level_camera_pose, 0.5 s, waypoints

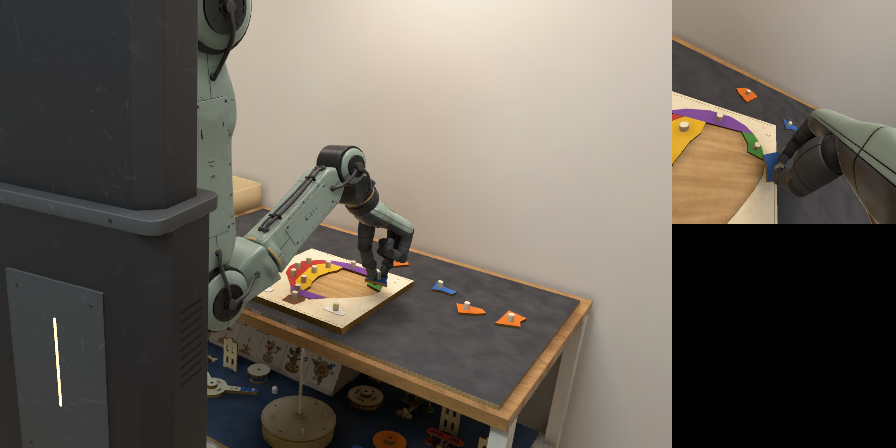R 124 496 1197, 0 100 0, 85 0 53, 0, tips 20 43 148, 22 70 150, 9 53 78, -13 51 69. Base. Camera 579, 2 32 95, 100 -8 0
R531624549500600500585500553000t500500500i500500500m500500500r500500500 B500500500

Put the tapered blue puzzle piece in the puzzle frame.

R517625571500600500597500523000t501505498i500495498
